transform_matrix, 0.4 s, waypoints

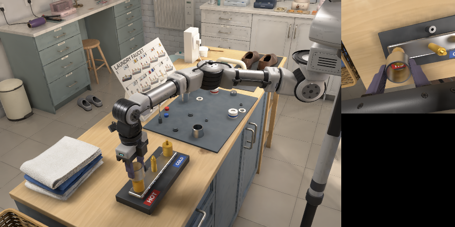R 632 536 142, 0 -1 -100, 6 -100 1, 46. Base. Camera 106 1108 838, 46 -70 -54, -85 -52 -5
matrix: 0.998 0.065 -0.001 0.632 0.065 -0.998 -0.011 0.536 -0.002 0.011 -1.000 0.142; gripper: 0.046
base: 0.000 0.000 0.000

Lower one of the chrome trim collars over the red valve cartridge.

matrix: 0.998 0.065 0.000 0.633 0.065 -0.998 -0.007 0.535 0.000 0.007 -1.000 0.132; gripper: 0.036
